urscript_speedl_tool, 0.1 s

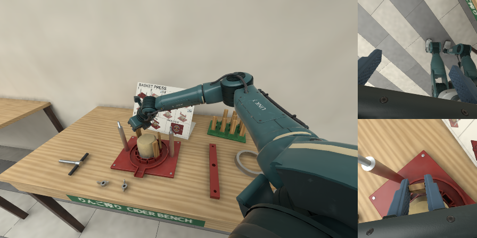R -208 397 512, -48 79 38, 63 1 78, 24. L -459 160 -3, 1 100 0, 89 -1 45, 110. Base. Head -35 34. Camera 551, 0 56 83, 100 0 0

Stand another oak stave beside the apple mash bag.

speedl(in_tool([-0.013, 0.009, 0.013, 0.00, 0.00, 0.00]), a=5) # right
rq_move(227) # right
speedl(in_tool([0.000, 0.000, 0.000, 0.00, 0.00, 0.00]), a=5) # left
rq_move(0) # left
set_base([0.000, 0.000, 0.00])
set_head([0.00, 0.00])
